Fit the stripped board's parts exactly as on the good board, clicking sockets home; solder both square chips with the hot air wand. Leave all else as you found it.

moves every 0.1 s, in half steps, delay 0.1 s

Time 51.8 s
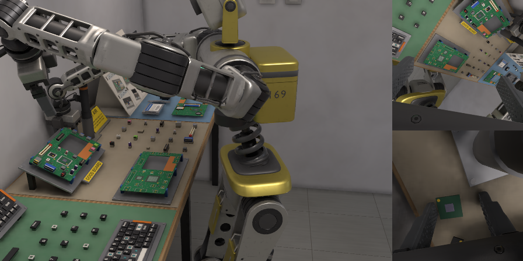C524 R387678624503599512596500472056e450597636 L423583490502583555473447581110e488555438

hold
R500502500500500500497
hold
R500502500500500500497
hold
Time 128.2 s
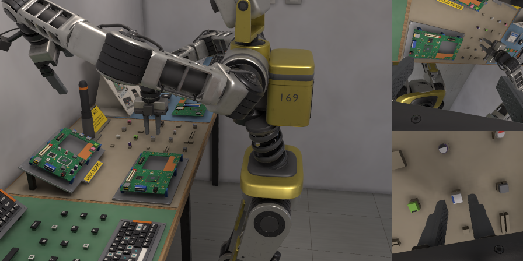C524 R462672628500600500599500483028e517602673 L424583525518583552498447585110e471555457

hold
hold
hold
R500510500
R498518502
R500520502
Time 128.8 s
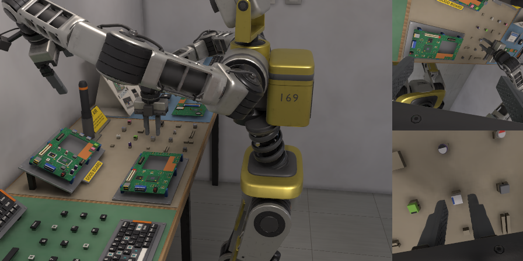C524 R462673628500600500598500483028e517602673 L424583525518583552498447585110e471555457

R500516500
R500510498
hold
R500502500
R500502500500500500472
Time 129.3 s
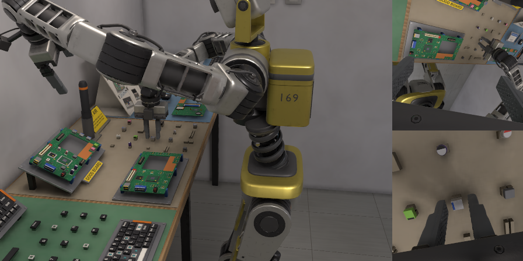C524 R462676628500600500598500483028e517603672 L424583525518583552498447585110e471555457

hold
hold
hold
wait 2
R500490500
R500476500
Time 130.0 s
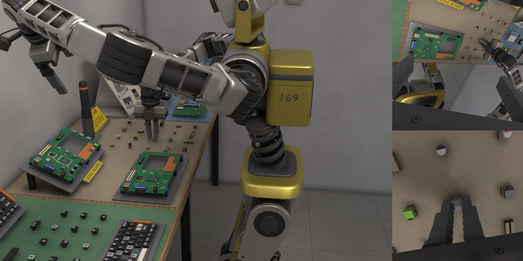C524 R462676628500600500598500483013e517603672 L424583525518583552498447585110e471555457

R501456494500508500500
R501442482500520500500
R504450464500542500500
R505468448500562498500e471494489
R507486436500576498500
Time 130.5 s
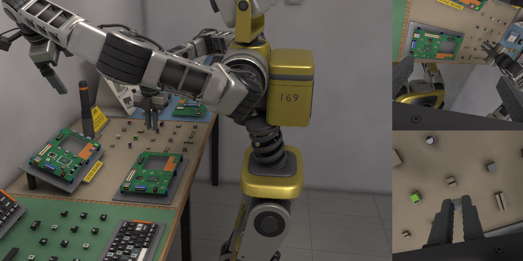C524 R463665623500600500592500461013e516600672 L424583525518583552498447585110e471555457

R506496430500582500500
R508500428500586500500
R508500428500586500500
R506500428500586500500
R506500430500584500500
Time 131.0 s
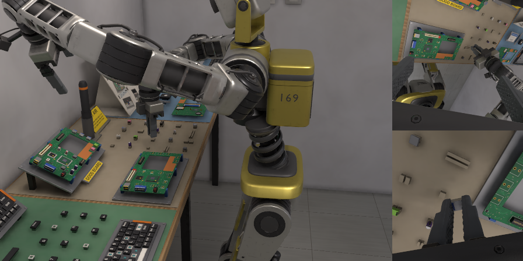C524 R464663604500600500540500409013e505604666 L424583525518583552498448585110e471555457

R507502436500576500500
R505502446500566500500
R504506466500544500500
R503508482500522500500
R501506494500510500500
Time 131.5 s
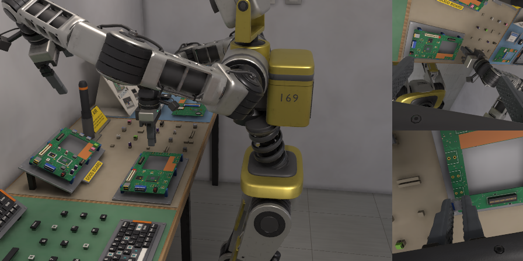C524 R466664591500600500486500401013e496610656 L424583525518583552498447585110e471555457

hold
hold
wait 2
R500510500
R500520500
R500524500
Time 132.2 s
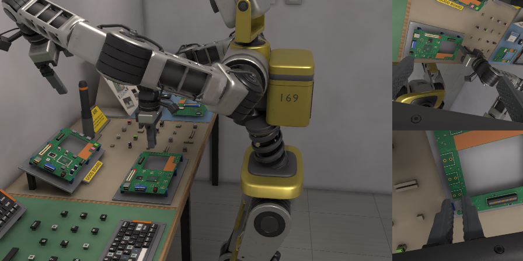C524 R466666590500600500483500401013e496611656 L424583525518583552498447585110e471555457

R500522500
R500516500e502500502
R500512500
R500508502
R500506500
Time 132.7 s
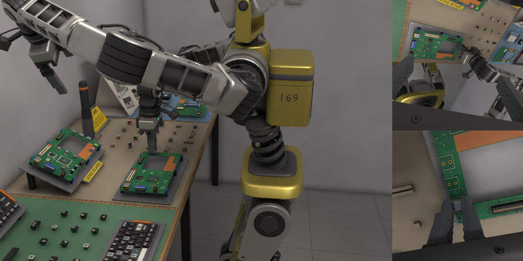C524 R466671590500600500483500401013e496612655 L424583525518583552498447585110e471555457

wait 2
R500512500
R500520500
R500526500
R500532500
hold
